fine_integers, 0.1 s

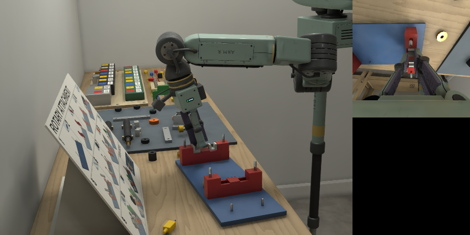R 687 227 74, -26 1 -97, -4 -100 0, 13. Base. Camera 1058 1336 483, -26 -92 -29, -96 29 -5
68665,22694,7415,-31094,643,4096,1332,0,0,0

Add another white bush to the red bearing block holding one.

68661,22693,7013,-31095,647,4089,867,0,0,0
